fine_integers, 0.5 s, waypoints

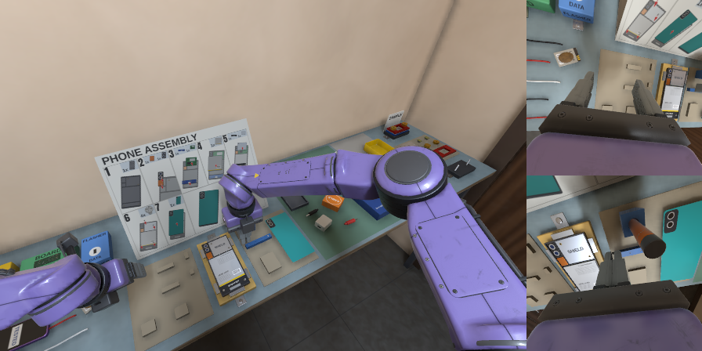R 548 -60 847, 0 -1 -100, 20 -98 0, 4. L 456 224 909, 49 -3 -87, 22 -96 15, 70. Base. Camera 132 -19 1449, 73 -17 -66, -22 -97 0
54838,-6006,84709,31211,3112,-65,378,45562,22420,90918,29303,3843,7544,6952,0,0,0

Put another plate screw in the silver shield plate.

55539,2317,84440,31241,3107,-2,603,45566,22429,90908,29283,3851,7513,6952,1,0,-1
